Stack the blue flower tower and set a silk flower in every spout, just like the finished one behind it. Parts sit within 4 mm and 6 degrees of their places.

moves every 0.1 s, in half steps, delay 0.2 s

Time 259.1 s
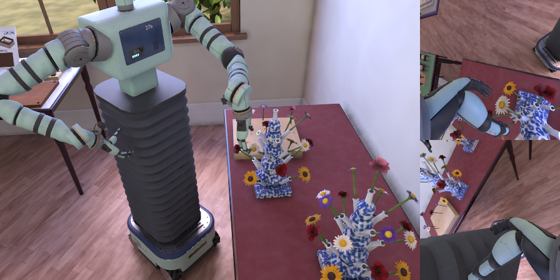C537 R406696513543522588537584461081t513490603i518589604m503590605e318625490 L526681495542580542528444578066t513500604i520422605m506422605e522639570

L515482612495510513500
L515488610497510514500
L515494610496510516500
L515500610496510516500
L517506611495510513500e501506619
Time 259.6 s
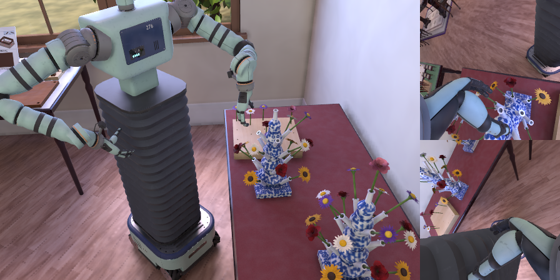C537 R407696513543523588537584460081t513490603i518589604m503590605e318625490 L529676524537588531542454578066t513500604i520422605m506422605e532642601

L519510611495510513500e488506620
L519516611495510513500e478502618
L518520609495510513500e471498614
L518524607495510513500e462496608
L519528605495510513500e456494601
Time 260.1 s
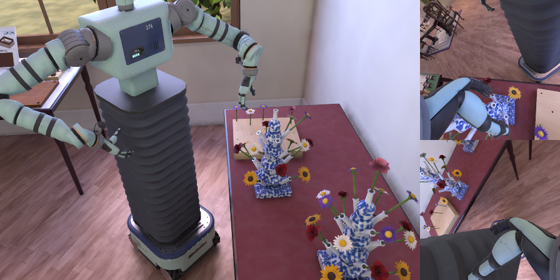C537 R407696513543523588537584460081t513490603i518589604m503590605e318625490 L533679554529593522555466576066t513500604i520422605m506422605e527643634

L517532605495510513500e450494591
L517536603495512513500e446496580
L517540601495512511500e448496566
L518544599495510511500e450498554
L516548596495510513500e455502543
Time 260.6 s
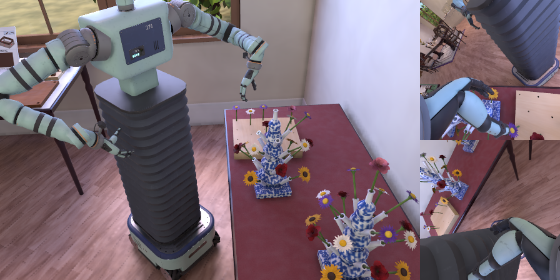C537 R406696513543523588537584460081t513490603i518589604m503590605e318625490 L536688582519597512566478572066t513500604i520422605m506422605e513643657

L517552594495510513500e460506532
L518558590495510511500e466510521
L517562586495510511500e473514510
L514568581495512511500
L514570573495510511500
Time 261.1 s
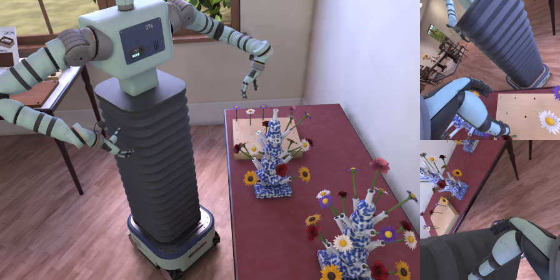C537 R406696514543523588537584460081t513490603i518589604m503590605e318625490 L540703608508600504575491566066t513500604i520422605m506422605e502645665

L509564549498508508500
L505552524499506504500
L502530509
L500510500
hold
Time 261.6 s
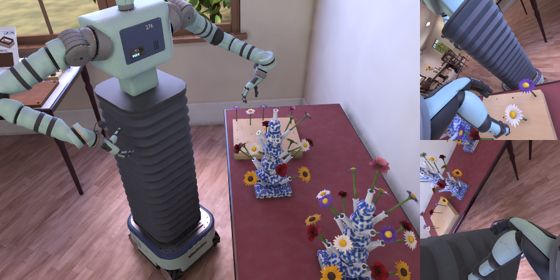C537 R407696514543523588537584460081t513490603i518589604m503590605e318625490 L542720621500600499580501560066t513500604i520422605m506422605e501650660

hold
L500498500
hold
hold
hold
L499498498
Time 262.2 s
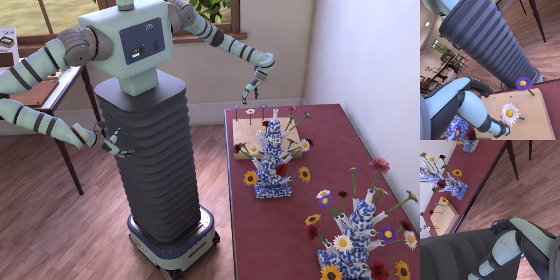C537 R407696514543523588537584460081t513490603i518589604m503590605e318625490 L542720621501600500580500560066t513500604i520422605m506422605e501651660

L499498496
hold
L500498498
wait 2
L500520498t500494500i500505500m500505500
L499542496500500502500
L499548496t500494500m500505500
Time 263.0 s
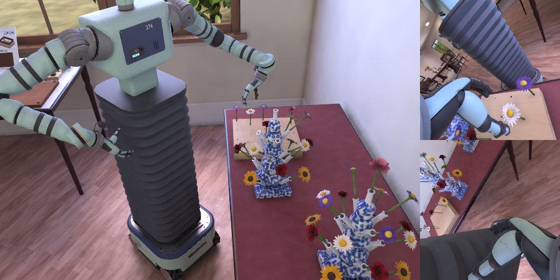C537 R406696514543523588537584460081t513490603i518589604m503590605e318625490 L542721621501600500580500560065t513500604i520422605m506422605e501652659

L502546499i500501500m500501500
L502538499t500493500i500503500m500503500
L500526498t500498500i500501500m500501500
L498514500t499500500i500501500
L498506500t500502500
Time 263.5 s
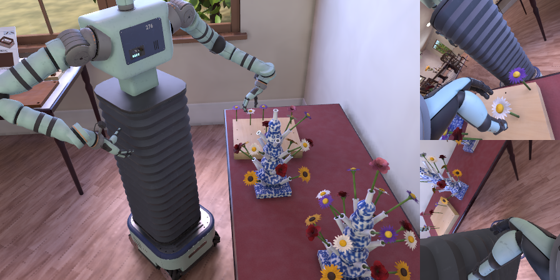C537 R407696513543523588537584460081t513490603i518589604m503590605e318625490 L542734620499600499580501560052t513492604i520428605m506428605e502658651

hold
Lt500501500
L500498498
hold
Lt500497500i500503500m500503500
Lt500495500i500505500m500505500
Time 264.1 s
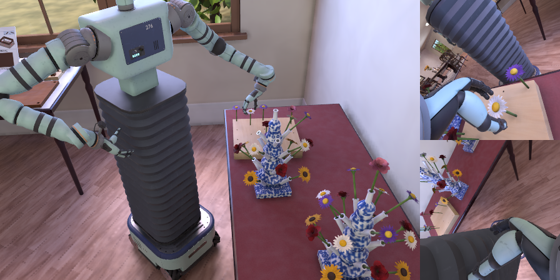C537 R406696514543523588537584460081t513490603i518589604m503590605e318625490 L542735620500600500580501560052t513493604i520428605m506428605e502658651

Lt500495500m500505500
Lt500495500i500505500m500505500
Lt500496500i500505500m500505500
Lt500501500i500505500m500505500
Lt500498500i500501500m500501500
Lt500492499i500502499m500502499
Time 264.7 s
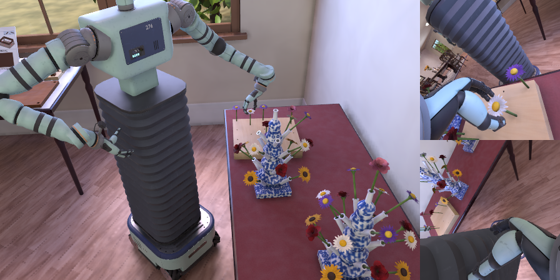C537 R406696514543523588537584460081t513490603i518589604m503590605e318625490 L542735620500600499580501560042t513488605i520434605m506434606e502658651

Lt501485498i499503499m500504498
Lt501485498i499505499m500505498
L500496500t501485498i499507500m500507499
L500490500t501486498i500508499
L500482500
